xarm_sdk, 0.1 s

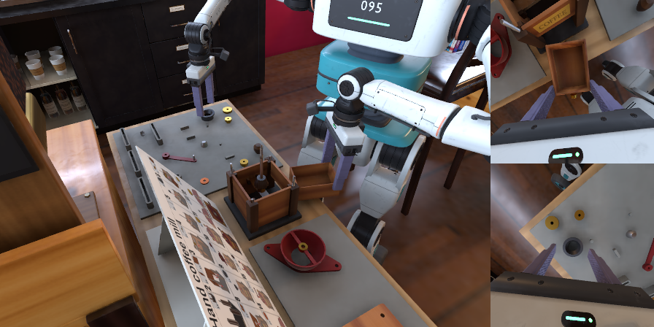R 242 -486 838, 0 -1 -100, 94 34 0, 82. L 304 43 852, 6 -3 -100, -69 -72 -2, 86. Base. Camera 933 272 1455, -57 -48 -66, -62 78 -3
right.set_servo_cartesian([242.3, -486.1, 838.0, -180.0, 0.5, 110.0])
right.set_gripper_position(544)
left.set_servo_cartesian([304.2, 42.7, 852.0, -178.9, -3.6, -44.1])
left.set_gripper_position(574)
base.move(0.0, 0.0, 0.0)

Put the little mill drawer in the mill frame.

right.set_servo_cartesian([242.3, -486.1, 837.9, -180.0, 0.4, 110.0])
left.set_servo_cartesian([298.8, 28.4, 850.0, -179.5, -4.5, -35.1])
left.set_gripper_position(507)
